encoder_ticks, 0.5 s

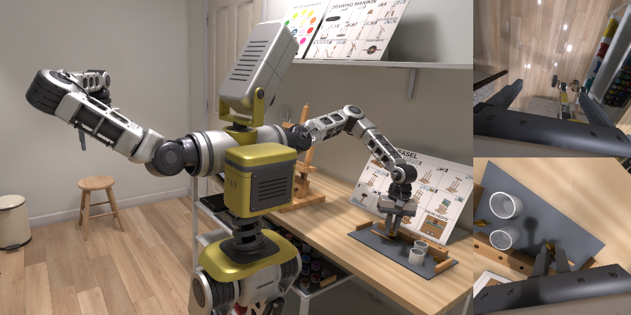R joints 146 76 62 110 -95 -61 -144, -176 -493 61, 2 3 -100, 68 73 3, 13. L joints -20 126 35 105 125 -90 32, 381 314 330, 0 0 -100, 0 -100 0, 110. Torso joints 465. Base. Camera -727 494 612, 81 -51 -29, -53 -85 3
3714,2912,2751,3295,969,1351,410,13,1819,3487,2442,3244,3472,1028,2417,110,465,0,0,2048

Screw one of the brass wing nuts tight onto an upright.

3639,2652,2788,3428,661,1232,367,0,1819,3487,2442,3243,3473,1027,2416,110,465,0,0,2048
